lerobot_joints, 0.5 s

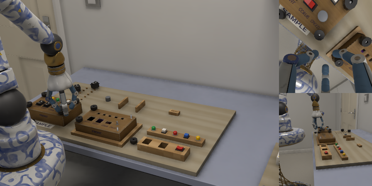R joints -76 15 -70 139 24 36 62, 349 52 110, 4 0 -100, 26 -97 1, 38, tips 0 -27 146, 24 14 146, -23 13 147. Torso joints 535. Base. Camera -592 -832 766, 77 46 -44, 48 -87 -7
{"j1.pos": -75.9, "j2.pos": 15.3, "j3.pos": -70.2, "j4.pos": 139.4, "j5.pos": 24.2, "j6.pos": 35.7, "j7.pos": 61.6, "grip.pos": 27, "thumb_x.pos": 0.0, "thumb_y.pos": -26.8, "thumb_z.pos": 146.1, "index_x.pos": 23.6, "index_y.pos": 13.5, "index_z.pos": 146.4, "middle_x.pos": -23.1, "middle_y.pos": 13.2, "middle_z.pos": 146.7, "t1.pos": 534.5, "forward.pos": 0.0, "left.pos": 0.0, "turn_left.pos": 0.0}

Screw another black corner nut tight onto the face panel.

{"j1.pos": -84.4, "j2.pos": 13.4, "j3.pos": -54.4, "j4.pos": 136.5, "j5.pos": 14.8, "j6.pos": 31.3, "j7.pos": 42.2, "grip.pos": 27, "thumb_x.pos": 0.0, "thumb_y.pos": -26.0, "thumb_z.pos": 146.1, "index_x.pos": 23.7, "index_y.pos": 13.7, "index_z.pos": 146.4, "middle_x.pos": -22.4, "middle_y.pos": 13.1, "middle_z.pos": 146.6, "t1.pos": 534.6, "forward.pos": 0.0, "left.pos": 0.0, "turn_left.pos": 0.0}
